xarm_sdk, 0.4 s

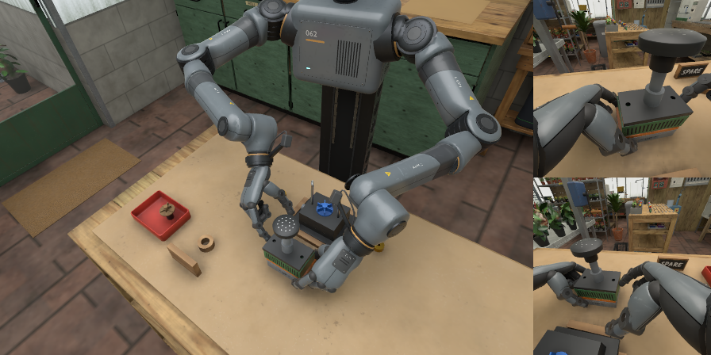R 643 74 939, 11 61 -78, 96 -26 -7, 48, tips 17 2 123, 27 90 125, 6 44 75, -13 40 66. L 703 175 889, -5 -54 -84, -100 0 6, 35, tips 18 -10 124, 26 -78 125, 6 -45 64, -14 -42 57. Base. Camera 1035 326 1575, -58 -39 -72, -48 87 -8
right.set_servo_cartesian([643.4, 73.5, 938.8, -174.8, -38.2, 71.5])
right.set_gripper_position(427)
right.move_thumb(16.9, 2.3, 123.4)
right.move_index(27.5, 89.9, 125.2)
right.move_middle(5.6, 44.0, 74.7)
right.move_ring(-13.1, 40.3, 66.3)
left.set_servo_cartesian([703.1, 175.1, 888.9, 175.7, -32.9, -87.5])
left.set_gripper_position(310)
left.move_thumb(17.5, -9.7, 123.9)
left.move_index(26.3, -77.7, 124.8)
left.move_middle(5.6, -44.8, 63.8)
left.move_ring(-13.5, -42.5, 56.5)
base.move(0.0, 0.0, 0.0)

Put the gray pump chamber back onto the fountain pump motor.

right.set_servo_cartesian([643.4, 75.9, 939.3, -174.8, -38.2, 71.5])
right.move_thumb(17.1, 1.9, 123.4)
right.move_index(27.7, 90.7, 125.1)
right.move_middle(5.6, 44.0, 74.8)
right.move_ring(-13.2, 40.4, 66.1)
left.set_servo_cartesian([703.3, 175.0, 888.4, 175.8, -32.9, -87.5])
left.set_gripper_position(177)
left.move_thumb(19.1, -28.7, 121.9)
left.move_index(24.4, -59.1, 120.9)
left.move_middle(5.6, -44.8, 63.7)
left.move_ring(-13.3, -41.7, 57.0)
base.move(0.1, 0.0, 0.0)
